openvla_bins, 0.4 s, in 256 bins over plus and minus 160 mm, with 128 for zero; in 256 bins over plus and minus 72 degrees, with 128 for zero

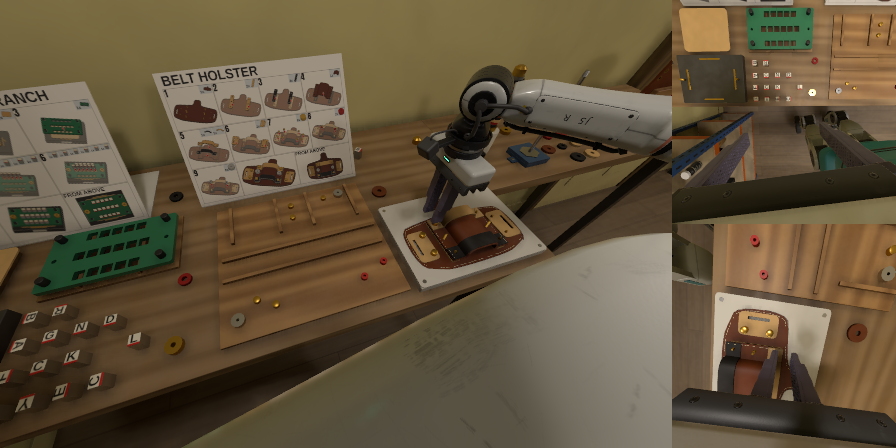R 220 -26 563, 1 62 78, -30 -74 60, 23. L -378 99 127, 0 62 79, 90 -34 27, 128. Base. Head -25 52. Camera 475, 0 -62 -79

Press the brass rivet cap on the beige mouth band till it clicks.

123 108 107 128 128 128 45 128 128 128 128 128 128 255 128 128 128 128 128
